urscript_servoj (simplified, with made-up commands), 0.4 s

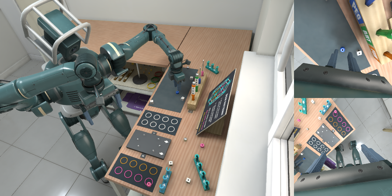R joints 133 13 -101 79 -49 98 -115, 416 -17 1100, 0 0 -100, 0 -100 0, 110. L joints 90 111 -94 126 86 -86 90, 253 472 817, 1 2 -100, 96 -26 0, 30. Torso joints 272. Base. Camera 955 -133 1638, -63 35 -69, 59 80 -13
right: servoj([2.3166, 0.2230, -1.7549, 1.3742, -0.8588, 1.7134, -2.0073])
right: rq_move(0)
left: servoj([1.5687, 1.9361, -1.6489, 2.1950, 1.5034, -1.5053, 1.5661])
left: rq_move(185)
set_torso([0.272])
set_base([0.000, 0.000, 0.0000])

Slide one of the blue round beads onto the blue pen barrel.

left: servoj([1.5675, 1.9365, -1.6532, 2.1855, 1.5270, -1.5009, 1.5606])
set_base([0.000, 0.000, 0.0001])
